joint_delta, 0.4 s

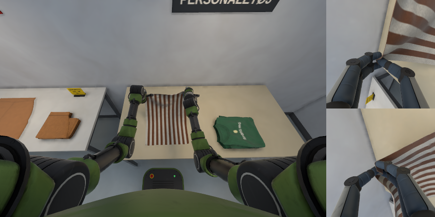R joints -6 11 85 -35 -19 -140, 729 -186 1085, 65 0 -76, -76 14 -64, 0, tips 0 -7 143, 12 -2 144, -12 3 146. L joints -6 20 82 4 -90 13, 722 157 1084, 79 1 -62, -61 -14 -78, 0, tips 0 2 141, 12 -6 145, -12 -2 143. Torso joints 837. Base. Head 0 57. Camera 104 0 1829, 54 0 -84, 0 -100 0

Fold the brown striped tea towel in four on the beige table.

R498484517501493494500t500526484i500482489m500477487 L500479526500495501500t500481487i500520489m500514491 B500500500 E499500
